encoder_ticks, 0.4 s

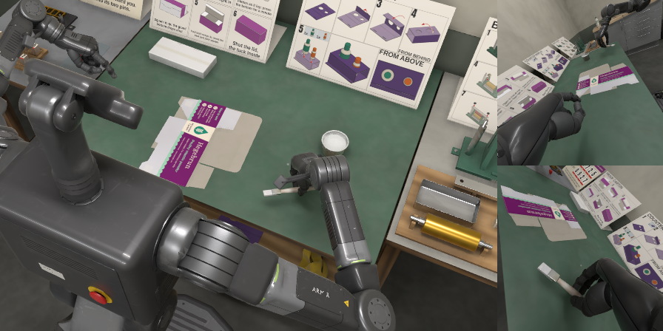R joints 20 53 -24 116 60 -66 -3, 420 -242 868, 0 0 -100, 78 63 0, 8, tips 16 31 125, 22 55 126, 4 54 125, -12 49 121, -28 51 109. L joints 47 52 -24 58 101 -93 -67, 485 407 919, -10 -24 -97, -44 88 -17, 0, tips 33 -78 95, 29 -110 122, 5 -40 64, -10 -37 59, -22 -38 55. Torso joints 311. Base. Camera -319 -427 1976, 54 24 -81, 42 -91 1
2272,2656,1774,3372,2727,1295,2011,8,16,31,125,22,55,126,4,54,125,-12,49,121,-28,51,109,2584,2638,1774,2713,3200,987,1283,0,33,-78,95,29,-110,122,5,-40,64,-10,-37,59,-22,-38,55,311,0,0,2048

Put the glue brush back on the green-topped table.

2215,2672,1781,3313,2745,1374,1937,0,18,47,121,21,45,122,4,52,124,-13,49,121,-28,51,109,2584,2638,1774,2713,3200,987,1283,0,33,-78,95,29,-110,122,5,-41,64,-10,-37,59,-22,-38,55,311,0,0,2048
